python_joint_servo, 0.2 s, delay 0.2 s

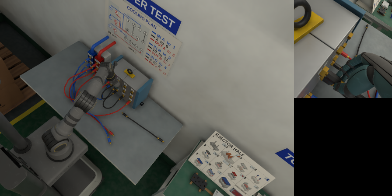R joints 14 40 38 82 -46 65 135, 576 73 183, 27 38 -89, -2 -92 -40, 10, tips 11 27 104, 18 50 105, 4 49 106. Torso joints 576. Base. Camera -75 -430 1392, 50 19 -84, 61 -77 19
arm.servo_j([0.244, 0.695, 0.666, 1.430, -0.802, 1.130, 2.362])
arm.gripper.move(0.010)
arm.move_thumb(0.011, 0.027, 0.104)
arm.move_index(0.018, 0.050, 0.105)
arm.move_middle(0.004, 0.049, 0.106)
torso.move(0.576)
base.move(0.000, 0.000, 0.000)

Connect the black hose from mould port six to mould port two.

arm.servo_j([0.231, 0.713, 0.664, 1.398, -0.806, 1.129, 2.353])
arm.gripper.move(0.000)
arm.move_thumb(0.015, 0.048, 0.096)
arm.move_index(0.017, 0.037, 0.099)
arm.move_middle(0.004, 0.041, 0.102)
